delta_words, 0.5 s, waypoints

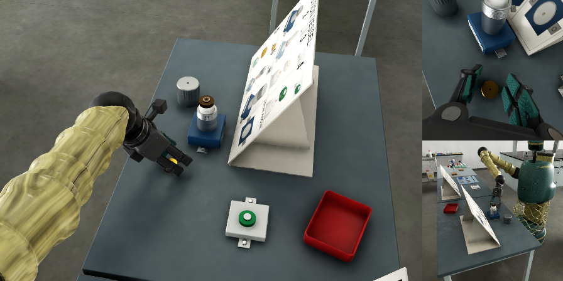R -88 763 689, 41 85 32, 62 0 -79, 52. Base. Camera 794, 0 72 70, 100 0 0

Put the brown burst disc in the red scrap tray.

R right 16 up 90 away 32 ccw 1 open 3 B500500500
